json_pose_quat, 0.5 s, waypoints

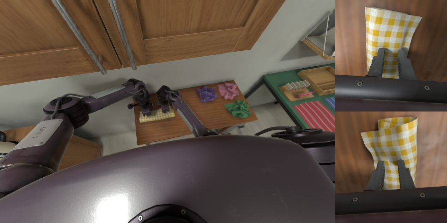R 491 -66 806, 0 0 -100, -100 0 0, 22. L 490 55 805, 0 0 -100, 100 0 0, 22. Base. Head -12 63. Camera 119 -13 1528, 44 -9 -89, -20 -98 0
{"right": {"position": [0.491, -0.066, 0.806], "rotation": [0.000, -0.709, 0.706, 0.002], "gripper": 0.022}, "left": {"position": [0.490, 0.055, 0.805], "rotation": [0.000, 0.707, 0.707, -0.001], "gripper": 0.022}, "base": [0.000, 0.000, 0.000], "head": [-0.201, 1.099]}

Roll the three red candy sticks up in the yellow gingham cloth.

{"right": {"position": [0.492, -0.066, 0.796], "rotation": [0.001, -0.709, 0.706, 0.002]}, "left": {"position": [0.490, 0.054, 0.796], "rotation": [0.001, 0.707, 0.707, -0.001]}, "head": [-0.203, 1.099]}
